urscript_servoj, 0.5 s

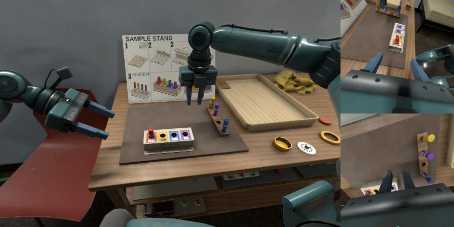R joints 104 47 -96 94 100 -94 59, 489 -238 111, 0 0 -100, -22 -98 0, 27. L joints 61 37 -48 98 110 -81 132, 444 53 126, -17 -78 -60, -98 20 2, 75. Torso joints 252. Base. Head -18 40. Camera 110 -26 409, 73 -24 -64, -31 -95 0
servoj([1.8095, 0.8220, -1.6743, 1.6410, 1.7378, -1.6336, 1.0330]) # right
rq_move(192) # right
servoj([1.0572, 0.6520, -0.8344, 1.7108, 1.9210, -1.4052, 2.3059]) # left
rq_move(80) # left
set_torso([0.252])
set_base([0.000, 0.000, 0.0000])
set_head([-0.3132, 0.6979])

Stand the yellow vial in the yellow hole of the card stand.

servoj([1.7776, 0.9064, -1.6615, 1.4250, 1.6810, -1.6659, 0.7353]) # right
set_base([0.000, 0.000, -0.0001])
set_head([-0.3111, 0.6974])
